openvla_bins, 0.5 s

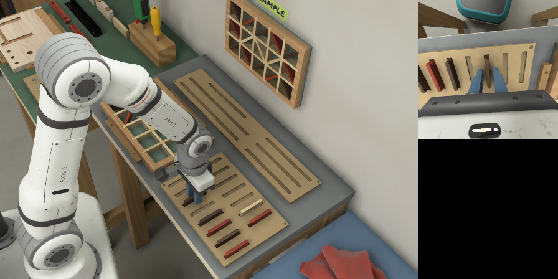R -37 144 1253, -1 66 75, -57 -62 54, 20. Camera 1049, 0 -66 -75

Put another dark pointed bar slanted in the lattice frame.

128 128 128 128 128 128 0
